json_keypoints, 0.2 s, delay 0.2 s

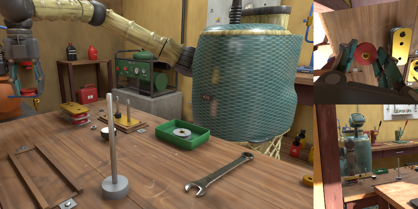R 787 -229 928, 1 -1 -100, -95 30 -1, 48. Camera 880 506 1075, -60 -74 -30, -77 63 0
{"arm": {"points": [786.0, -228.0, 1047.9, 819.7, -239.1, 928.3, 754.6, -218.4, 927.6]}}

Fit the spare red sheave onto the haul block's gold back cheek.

{"arm": {"points": [704.5, -165.0, 1047.5, 735.1, -170.4, 927.4, 673.5, -160.3, 927.5]}}
